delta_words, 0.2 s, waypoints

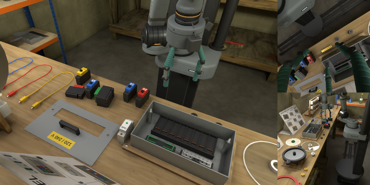R 143 388 531, 5 99 10, 96 -2 -28, 104. Camera 1401, 2 66 75, 100 -3 0

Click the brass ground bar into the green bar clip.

R right 1 down 14 away 1 tipaway 1 cw 9
